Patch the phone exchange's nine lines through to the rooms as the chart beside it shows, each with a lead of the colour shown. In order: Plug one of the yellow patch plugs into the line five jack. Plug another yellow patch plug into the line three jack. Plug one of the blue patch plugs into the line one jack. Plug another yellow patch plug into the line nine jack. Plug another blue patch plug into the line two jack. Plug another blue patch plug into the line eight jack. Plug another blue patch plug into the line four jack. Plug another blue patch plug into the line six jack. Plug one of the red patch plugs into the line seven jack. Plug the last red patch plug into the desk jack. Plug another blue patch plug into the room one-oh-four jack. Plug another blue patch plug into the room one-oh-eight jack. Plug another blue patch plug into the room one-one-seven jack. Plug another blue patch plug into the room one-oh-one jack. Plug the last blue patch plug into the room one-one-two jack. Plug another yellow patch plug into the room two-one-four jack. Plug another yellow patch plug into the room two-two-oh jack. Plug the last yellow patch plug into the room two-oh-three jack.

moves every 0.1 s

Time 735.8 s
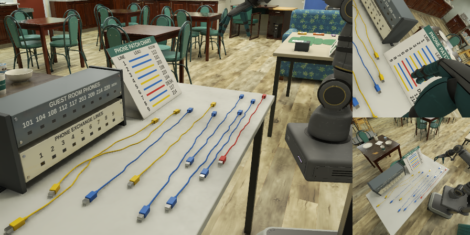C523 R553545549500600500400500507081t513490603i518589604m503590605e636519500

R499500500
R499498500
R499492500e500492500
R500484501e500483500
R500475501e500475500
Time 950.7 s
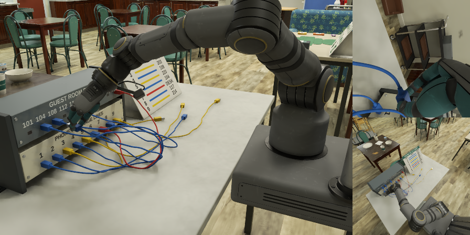C523 R437581423452584525453500412005t513528604i513552605m506538552e534518394

R446507483499482501500e459532526
R452511497499485501500e461533531
R463512507499490501500
R474510510499493501500
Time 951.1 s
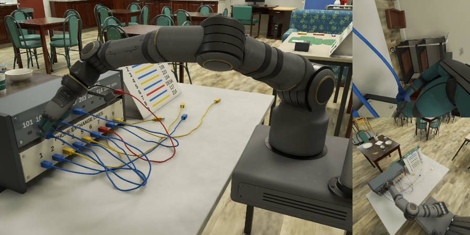C523 R422584420449584517468500405005t513528604i513552605m506538552e521529402

R485507508
hold
hold
hold
hold
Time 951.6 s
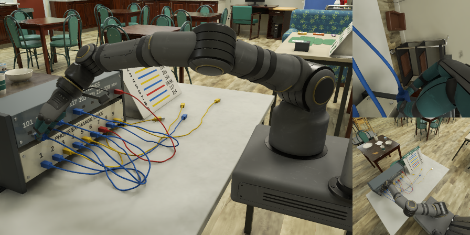C523 R419586422448584515470499404005t513528604i513552605m506538552e518532406

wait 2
R501498502
hold
Rt502508498i501491497
hold
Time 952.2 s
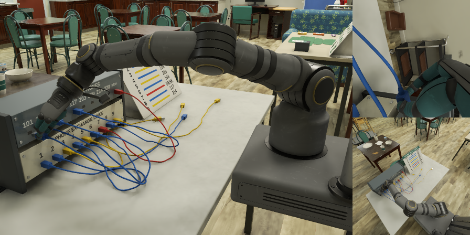C523 R419586422448584515470499405005t513528604i513552605m506538552e518532407

hold
R497499503499501499500
R494499504498503498500
R491499505
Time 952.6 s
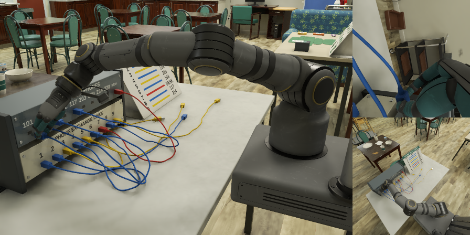C523 R418585422449585515469498405005t514528604i513552605m506538552e517532408

R491499505
R492500506
R493500506
R495500505
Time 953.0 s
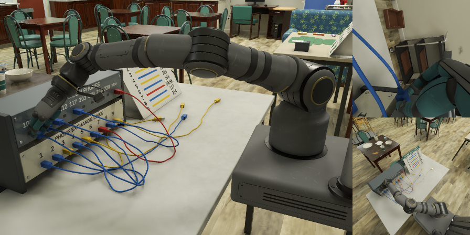C523 R415585424450585515468498405005t514528604i513552605m506538552e515534411

R497499503
hold
hold
hold
R498500503t500516494i503485494m500499501
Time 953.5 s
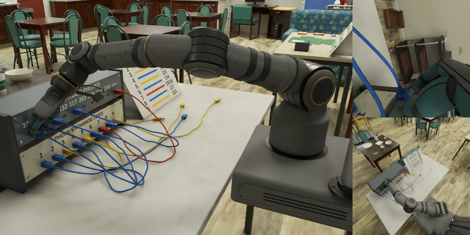C523 R415585424450585515468498405005t515528605i513552605m506538552e515535411

Rt502526488i505475488
R497501504t502530485i506472485m500500501
R498501503
hold
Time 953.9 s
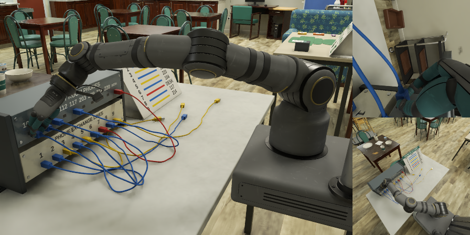C523 R415585424450585515468498405003t515529604i513551605m506538553e515535412

Rm500500499
hold
hold
R497500504
R496500505
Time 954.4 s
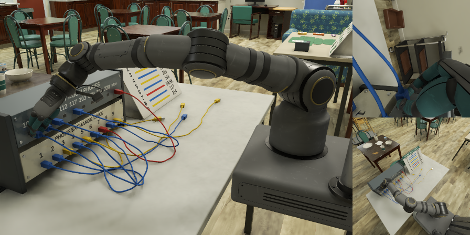C523 R414585424450585515468498405003t515529604i513551605m506538552e515535412

R496501505
R496500505
R496501505
R496501506t501528486
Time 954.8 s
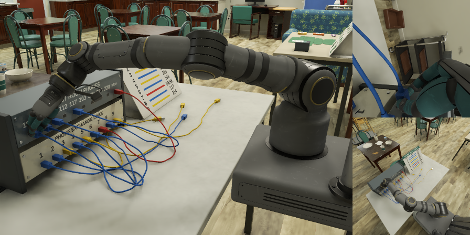C523 R414585424450585515468498405002t515530604i513551605m506538552e514536413

R495501506
R495501507
R494501507
hold
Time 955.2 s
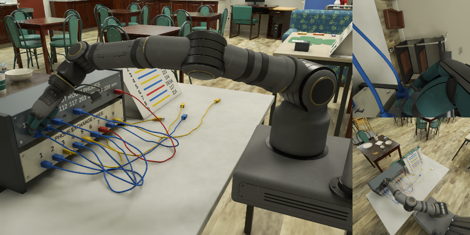C523 R413585425450585515469498405002t516530604i513551605m506538552e514536414

R494502507
R494502508t499527486
hold
Rt501528485
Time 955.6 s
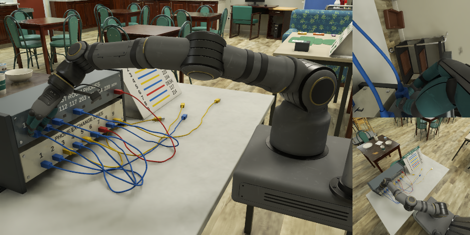C523 R413585425450585515469498405002t516530604i513552605m506538552e513537415

hold
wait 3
Rt499526487
R495502507
hold
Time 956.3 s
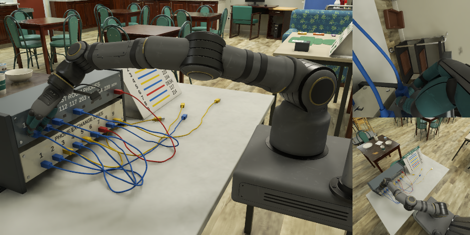C523 R413585425450585515469498405001t518531603i513553605m506538552e513537415

R494502507
hold
R495502507
hold
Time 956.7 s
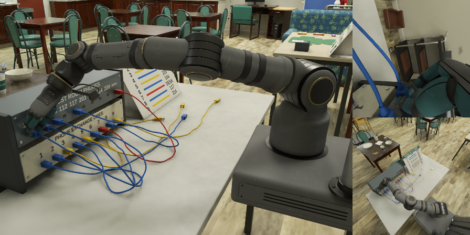C523 R412585426450585515469498405001t518531603i513553605m506538552e513538416

hold
hold
R500500503t499514494i503484494
R502499501t500501500i500499500
R503496500t500499500i500501500
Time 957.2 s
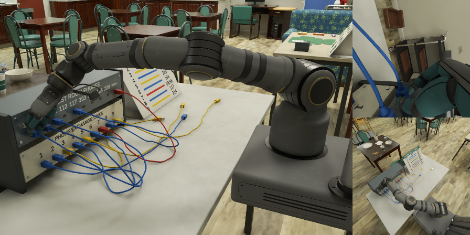C523 R412585426450585515468498405003t518530604i513555605m506538552e513537415

R503493499t500498500i500501500
R506485498t500498500i500501500
R512477495500501500500t500497500i500501500e510485485
R528475490500504500500t500496500i500502500e522472468
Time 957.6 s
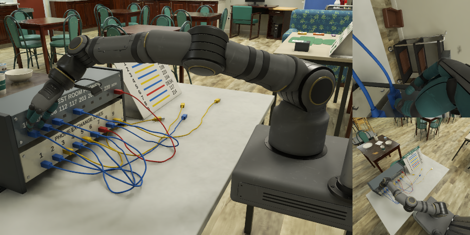C523 R415580425450585516467498406007t518528603i513556605m506538552e515534413

R543478488500508500500t498494501i500501500m500499504e535463455
R555487499500512500500t496495501m500498506e542460456
R559495516500515500500t496496501m500498506e541463467
R555502535500517499500m500500505e533471480
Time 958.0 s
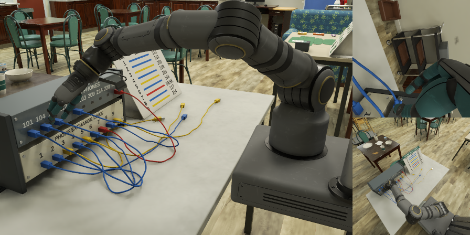C523 R431576425451584522455498411012t514522604i513557605m506535558e527522400

R550506546500517499500m500500502e524478491
R545508552500517499500t499499500m500500502e516484497
R542509555501517499500m500500502e511488501
R541508556501517499500e507490504
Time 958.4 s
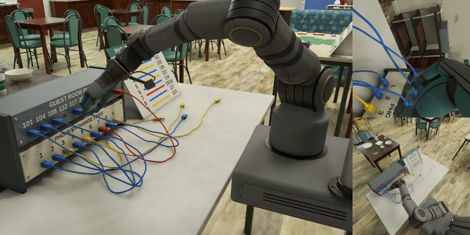C523 R446578442457585531439498421013t513521605i513557605m506535561e533515398

R541508556501517499500e504492506
R541508556500517500500m499501501e502493508
R540508556500517500500e499495509
R540508555500517500500e497497511
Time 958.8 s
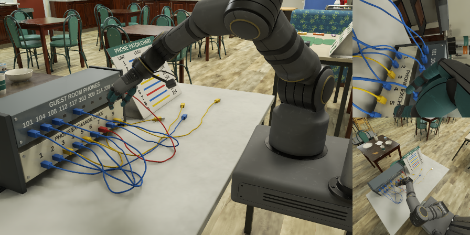C523 R460581461463584539425498434013t513521605i513557605m505536562e534513400

R540508555500517499500e494498513
R540508555500517499500
R540508556501517499500
R540508556501517500500
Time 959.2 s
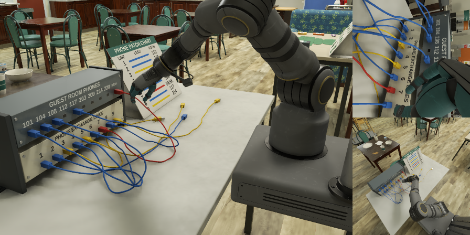C523 R473584479472585545414498450013t513521605i513557605m505536562e532512405

R540508556501517500500
R540508555500517500500e486504525
R540508555500517499500e485506527
R540508555500517499500e485508530
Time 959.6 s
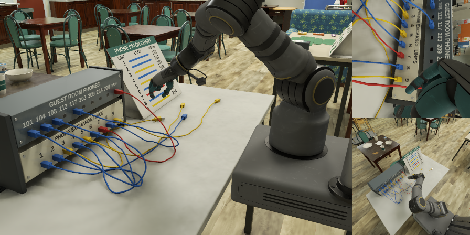C523 R486586497481585550406498467013t513521605i513557605m505536562e528513413

R540508556501517500500e486508533
R540508556501517500500e487509535
R539508556501517500500e489510537
R539507556500517499500e491511539
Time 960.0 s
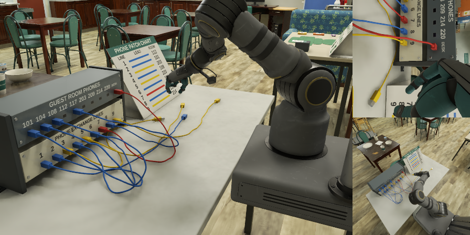C523 R500589516491584553401499486013t513521605i513557605m505536562e523516425

R540508555500517499500e493513540
R540507555500517500500e495514541
R540508555501517500500e497515542
R540507556501517500500e499516543
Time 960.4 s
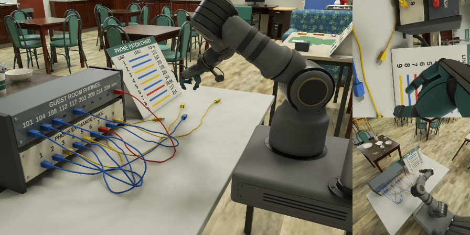C523 R513592534502584554400499505013t513521605i513557605m505536562e521520438

R540508556501517500500e502517543
R540508556501517500500e504519543
R539508556500517500500
R539507556500517499500
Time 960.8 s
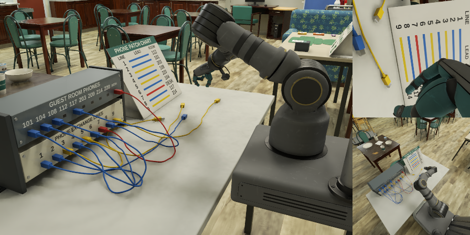C523 R526594553512584552403499524013t513521605i513557605m505536562e522526453

R539508555501517499500
R539512554501516500500
R537517552501516500500
R530524543501515500500e514530533
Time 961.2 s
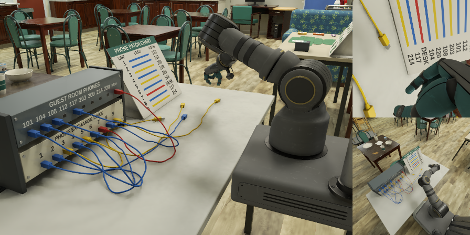C523 R539599570522584549409500542013t513521605i513557605m505536562e528533467

R522529532501513500500
R511529518501510500500
R504524508501507500500
R500515503
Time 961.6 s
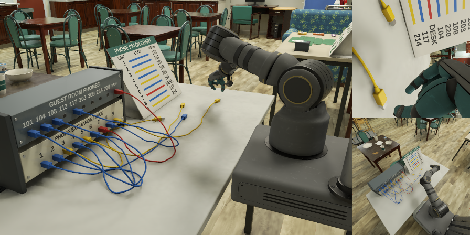C523 R544608576528584547414499552013t513521605i513557605m505536562e530541473

R500508500
R500503500500501500500
hold
hold
hold
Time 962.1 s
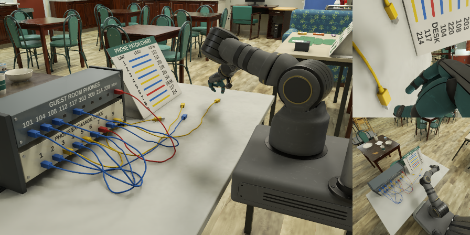C523 R544609576528584546415499553013t513521605i513557605m505536562e530542473

R499504502500499500500
R499509505500497500500
R498516508500495499500
R499521510500494499500
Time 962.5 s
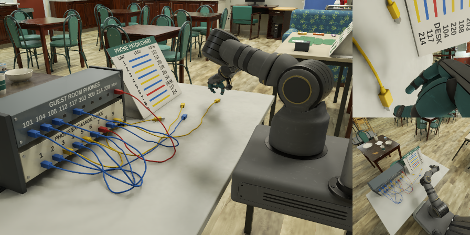C523 R543612578527584547414500551013t513521605i513557605m505536562e531544475

R498522509500494499500
R499522507500494500500
R499517504500495500500
R500513502500496500500
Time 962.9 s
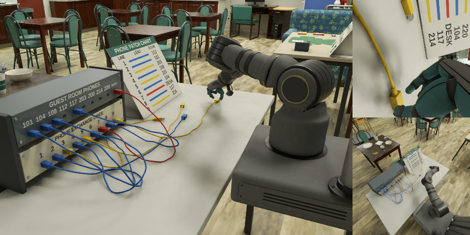C523 R543619580525584549410500545013t513521605i513557605m505536562e534549479

R500508501
hold
hold
hold
hold
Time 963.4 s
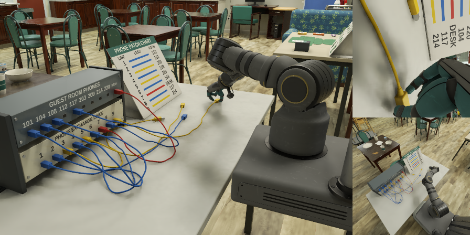C523 R543621581524584549410500543013t513521605i513557605m505536562e535550480

hold
R500500499
R500500498
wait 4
Rt500505500i500495500
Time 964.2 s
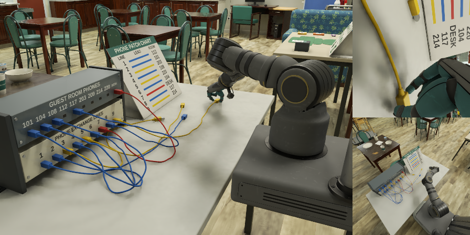C523 R543621580524584549410500543013t513521605i513557605m505536562e535550479

hold
Rt499505500i500494500
Rt499505500i500494500
Rt500505500i501494500
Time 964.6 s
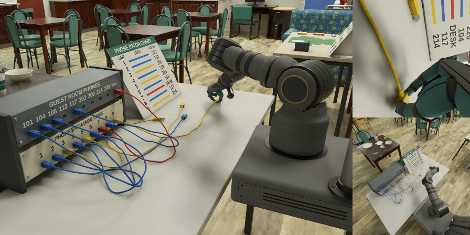C523 R543621580524584549410500543006t513526605i513552606m505536562e535550479

Rt501504499i501496499
Rt501508497i501492497m500500498
Rt501510496i501490496m501500497
hold
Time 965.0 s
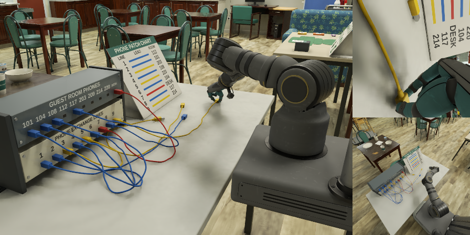C523 R543621580524584549410500543005t513526605i513551606m505537561e535550479

Rt501511497i502489497m500500497
Rm500500497
hold
Rm500500497
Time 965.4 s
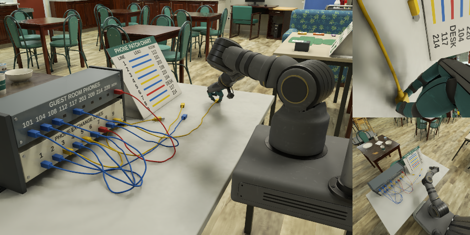C523 R543621580524584549410500543004t513527604i513550606m506537557e535550479

hold
R500499500
R499492499500499500500m500500498
R498484497500498500500
R496471494500494500500
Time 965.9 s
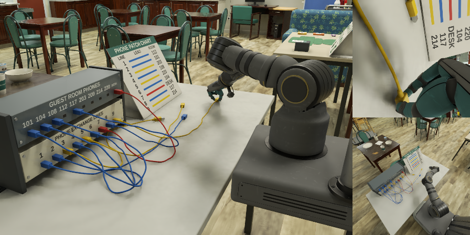C523 R543619580523584549409500542005t513527604i513550606m505537554e534549479

R494461490500490500500m500501498e496478492
R490451484500485500500e495473489
R485447477500481500500e493471485
R477451467500479500500
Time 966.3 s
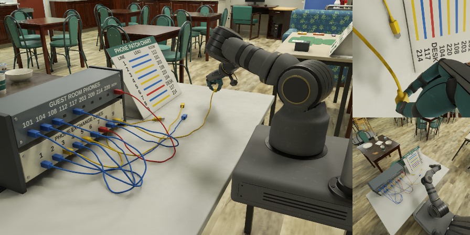C523 R540605576516584553404500529005t513527604i513550606m505538553e533541476

R470460459500478500500
R464471452499478500500
R461481449499478500500
R459487447499478500500e485480468
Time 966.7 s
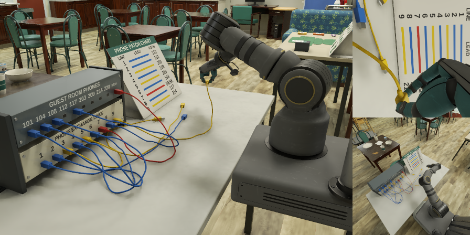C523 R529593561503583555400500504005t513527604i513550606m505538552e528531466

R459490446499477500500e486484467
R458491446499477500500e488485467
R458491446499477500500e490485467
R458491447499478501500e492485467
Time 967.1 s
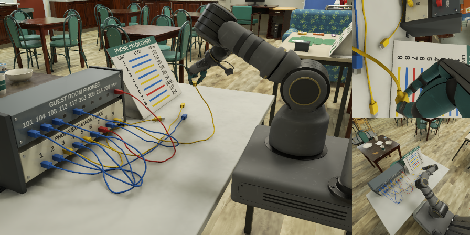C523 R516591546490584554402500482005t513527604i513550606m505538552e524525455

R459491447499478501500e493487467
R459492447499478500500
R459491447500477500500
R458491447500477500500
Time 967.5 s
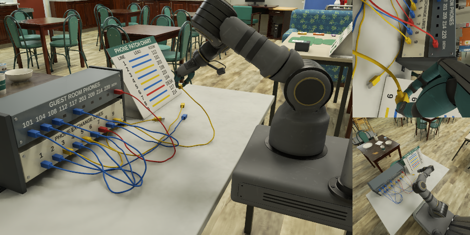C523 R501587526476584549410500456005t513527604i514550606m505538552e522521444

R458491447499477500500t502511497e499491470
R458491448499478500500e499493471
R459491448499478500500e499495473
R459490448499478500500e501495474
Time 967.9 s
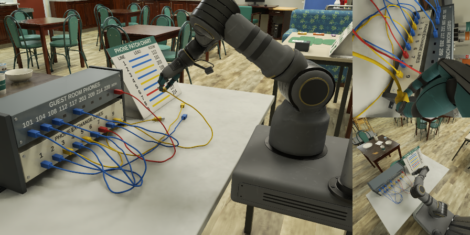C523 R487584508464584541424500435005t513527604i514550606m505538552e522518434

R459491448499478500500e501496476
R457491449499478500500e501498479
R456493451500478500500e499501484
R451496458500478501500e495507493
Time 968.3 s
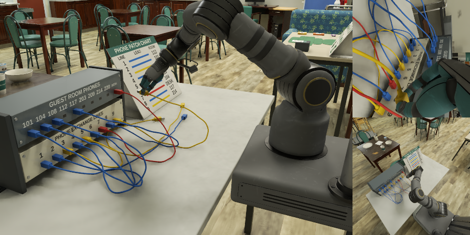C523 R472581491455584531443500418005t513527604i514550606m505538552e522517427

R447501467499478501500e490515503
R448507483499481501500
R454511497499484500500
R464511506500489500500
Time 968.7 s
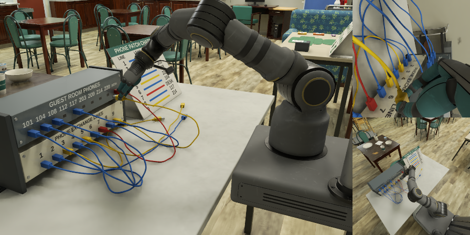C523 R455583483450584520463499407005t513527604i513550606m505538552e518523430

R475509508500493501500
R486506506
hold
R498501502
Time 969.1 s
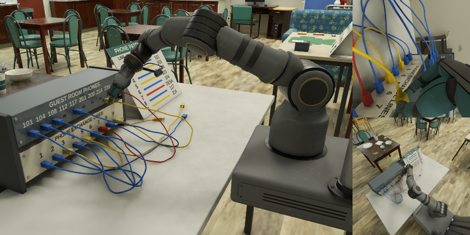C523 R449586484448584516469499405005t513527604i513550606m505538552e516528436

hold
hold
hold
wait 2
R501499501
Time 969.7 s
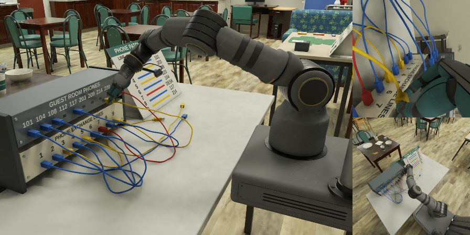C523 R449586485448584516469499405005t513527604i513550606m505538552e516528436

hold
hold
R497499503499501500500
R493498505498502499500
R491498506t503510497i501489496
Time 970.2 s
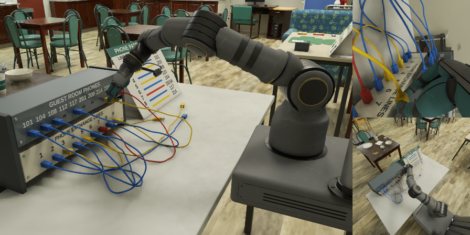C523 R447585485449584516468498405005t513527604i513550606m505538552e516529437

R491499506498501500500
R492500505
R492500505
R494500504
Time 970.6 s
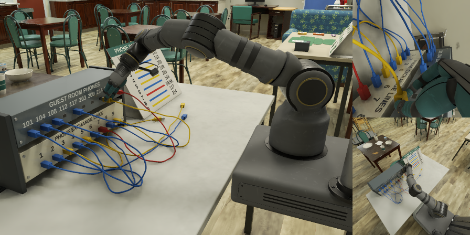C523 R445585487449584515467497406005t517527604i513550606m506538552e516531440

Rt498510497
hold
Rt495510497
hold
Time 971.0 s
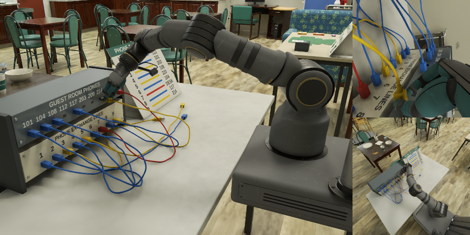C523 R445585487448584515467497406004t518527604i513550606m506538552e516531441

hold
R502500499
R505500498t495509498i502489496
R510500495
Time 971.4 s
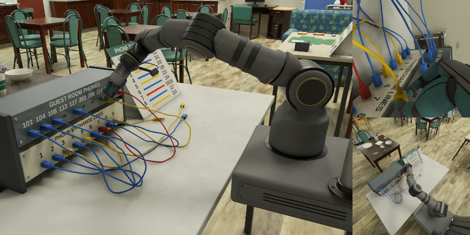C523 R445585487448584515467497406005t514526605i513550605m506538552e516531440

R514500494e500493487
R512499495
hold
Rt502512497
